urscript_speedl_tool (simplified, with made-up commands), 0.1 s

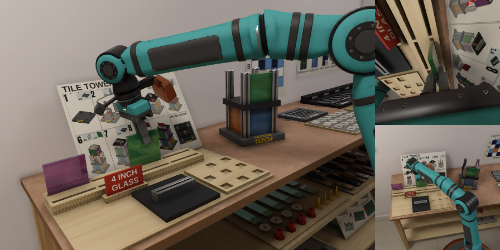R -137 265 822, 21 96 16, -62 0 79, 8. Base. Camera 371, -1 27 96, 100 5 0

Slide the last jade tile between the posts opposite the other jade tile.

speedl(in_tool([-0.099, 0.008, -0.160, -0.06, -0.01, -0.36]), a=5)
rq_move(255)
set_base([0.000, 0.000, 0.00])
